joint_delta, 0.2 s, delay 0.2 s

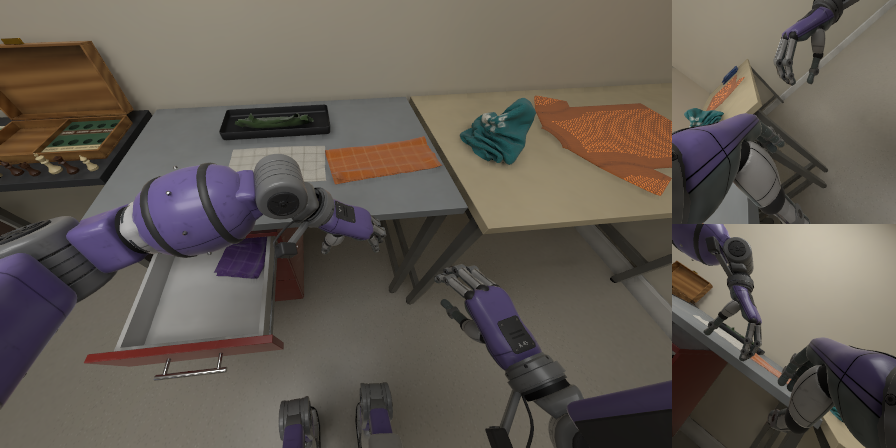R joints 19 86 -76 144 -84 -72 121, 288 -219 851, 66 14 -74, 73 15 67, 34, tips 15 22 125, 21 71 125, 4 72 125, -13 72 122. L joints 87 31 -76 115 67 -59 -14, 399 -59 842, 9 -2 -100, 1 100 -2, 93, tips 15 7 124, 21 -101 126, 4 -101 126, -13 -101 122. Torso joints 391. Base. Head -5 55. Camera 171 -8 1260, 57 -5 -82, -9 -100 0

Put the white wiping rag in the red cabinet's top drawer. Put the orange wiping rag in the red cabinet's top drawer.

R500498500501502500496500t500499500m500500500r500500500 L499502501500501501498499t500500500m500500500r500500500 B500475500
